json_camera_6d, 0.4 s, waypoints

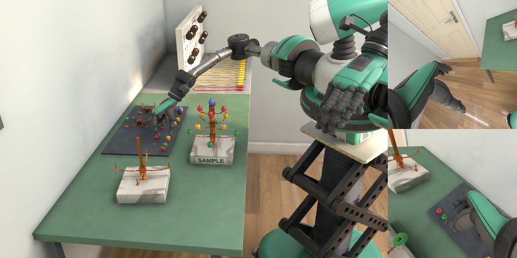R -114 14 1365, 9 97 23, -98 13 -15, 16, tips 15 25 125, 15 69 125, 6 44 74, -10 40 66, -22 39 59. L 311 -25 750, 6 88 47, 86 -29 43, 96, tips 15 12 123, 21 -106 124, 4 -106 125, -13 -107 122, -28 -104 102. Base. Camera 1537, -6 -88 -47
{"right": {"position": [-0.114, 0.014, 1.365], "rotation": [0.178, 0.208, -0.962, -0.980, 0.130, -0.153], "gripper": 0.016, "thumb": [0.015, 0.025, 0.125], "index": [0.015, 0.069, 0.125], "middle": [0.006, 0.044, 0.074], "ring": [-0.010, 0.040, 0.066], "little": [-0.022, 0.039, 0.059]}, "left": {"position": [0.311, -0.025, 0.750], "rotation": [-0.511, -0.379, 0.771, 0.857, -0.286, 0.428], "gripper": 0.096, "thumb": [0.015, 0.012, 0.123], "index": [0.021, -0.106, 0.124], "middle": [0.004, -0.106, 0.125], "ring": [-0.013, -0.107, 0.122], "little": [-0.028, -0.104, 0.102]}, "base": [0.000, 0.000, 0.000]}

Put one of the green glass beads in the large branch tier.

{"right": {"position": [-0.113, 0.055, 1.376], "rotation": [0.181, 0.211, -0.961, -0.978, 0.140, -0.154], "gripper": 0.016, "thumb": [0.015, 0.025, 0.125], "index": [0.015, 0.068, 0.125], "middle": [0.006, 0.044, 0.073], "ring": [-0.010, 0.040, 0.065], "little": [-0.021, 0.039, 0.059]}, "left": {"position": [0.311, -0.025, 0.750], "rotation": [-0.511, -0.379, 0.771, 0.857, -0.286, 0.428], "gripper": 0.096, "thumb": [0.015, 0.012, 0.123], "index": [0.021, -0.106, 0.124], "middle": [0.004, -0.106, 0.125], "ring": [-0.013, -0.107, 0.122], "little": [-0.028, -0.104, 0.102]}, "base": [0.000, 0.000, 0.000]}
